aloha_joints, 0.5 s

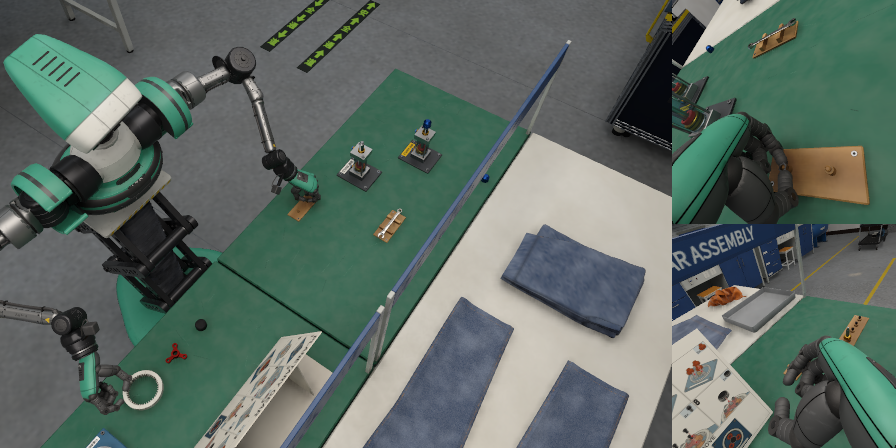R joints 98 95 -91 120 40 -58 127, 532 -442 272, 69 27 -67, 35 -94 -1, 6, tips 17 32 106, 18 62 108, 7 43 74, -9 40 66, -22 39 59. L joints 38 86 -65 119 28 -55 89, 419 402 7, 0 -1 -100, -86 -51 1, 0, tips 17 -35 106, 19 -56 108, 6 -44 68, -10 -41 60, -21 -40 55. Torso joints 270. Base. Camera 1123 -467 1574, -30 45 -84, 82 57 2
[0.657, 1.508, -1.130, 2.069, 0.495, -0.959, 1.553, 0.00, 0.017, -0.035, 0.106, 0.019, -0.056, 0.108, 0.006, -0.044, 0.068, -0.010, -0.041, 0.060, -0.021, -0.040, 0.055, 1.704, 1.655, -1.596, 2.102, 0.707, -1.010, 2.222, 0.07, 0.017, 0.032, 0.106, 0.018, 0.062, 0.108, 0.007, 0.043, 0.074, -0.009, 0.040, 0.066, -0.022, 0.039, 0.059, 0.270, 0.000, 0.000, 0.000]

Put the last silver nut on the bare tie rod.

[0.660, 1.714, -1.117, 2.174, 0.605, -1.039, 1.750, 0.00, 0.018, -0.037, 0.105, 0.020, -0.054, 0.107, 0.006, -0.044, 0.068, -0.010, -0.041, 0.060, -0.021, -0.040, 0.055, 1.704, 1.655, -1.596, 2.101, 0.707, -1.010, 2.222, 0.07, 0.017, 0.032, 0.106, 0.018, 0.063, 0.108, 0.007, 0.044, 0.074, -0.010, 0.040, 0.065, -0.021, 0.039, 0.058, 0.270, 0.000, 0.000, 0.000]
